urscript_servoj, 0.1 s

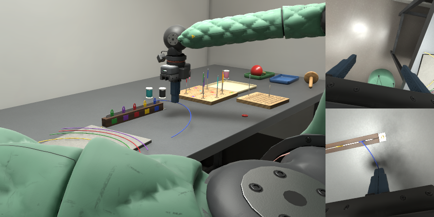R joints 118 53 -124 87 -73 80 22, 853 -463 56, 0 1 -100, 10 -100 -1, 0. L joints 105 40 -92 85 100 -98 46, 877 235 169, 0 0 -100, 0 -100 0, 110. Torso joints 452. Camera -42 476 398, 69 -67 -28, -70 -72 1
servoj([2.0598, 0.9319, -2.1645, 1.5192, -1.2742, 1.3893, 0.3768]) # right
rq_move(255) # right
servoj([1.8259, 0.7008, -1.6128, 1.4886, 1.7490, -1.7038, 0.7956]) # left
rq_move(0) # left
set_torso([0.452])

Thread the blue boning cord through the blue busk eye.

servoj([2.0572, 0.9287, -2.1626, 1.5175, -1.2791, 1.3818, 0.3751]) # right
rq_move(254) # right
